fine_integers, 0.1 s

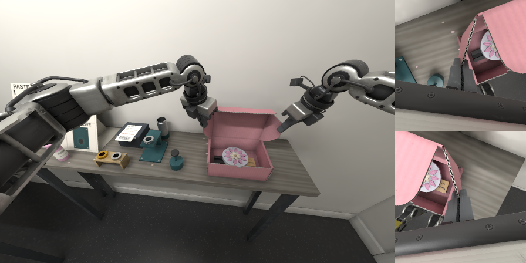R 526 -257 185, 27 17 -95, 54 -84 0, 2. L 529 24 186, 27 -18 -94, -55 -83 0, 2. Base. Head 6 39. Camera 125 9 473, 77 8 -63, 10 -100 0
52580,-25681,18506,-28921,-8434,-4792,230,52888,2414,18595,28768,-8693,4830,199,0,0,0,995,6807

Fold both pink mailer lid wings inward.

52066,-24775,18506,-29680,-6313,-4917,42,52341,1505,18594,29589,-6459,4970,0,6,-1,-1,992,6804
